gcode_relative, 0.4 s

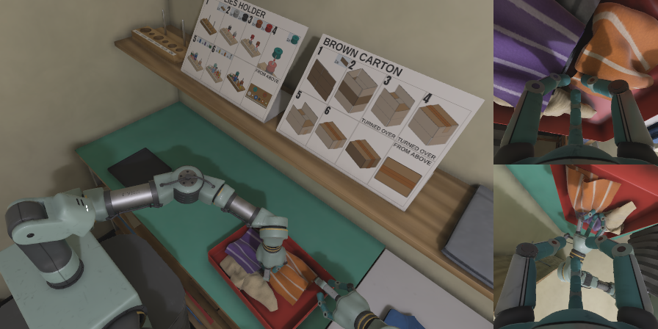R 500 -367 189, 29 79 -54, -94 34 -1, 35, tips 0 -26 147, 22 13 146, -22 12 146. L 495 -190 35, 0 -8 -100, 85 -53 4, 20, tips 0 18 146, 16 -9 146, -16 -9 146. Base. Camera 47 -437 1043, 53 46 -71, 70 -71 6

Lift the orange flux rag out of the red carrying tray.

T1 G91 G1 X0.0 Y0.0 Z0.0 A0.0 B0.0 C0.0 S35.2
T2 G91 G1 X0.4 Y-0.8 Z-2.2 A-0.3 B0.0 C0.0 S20.4
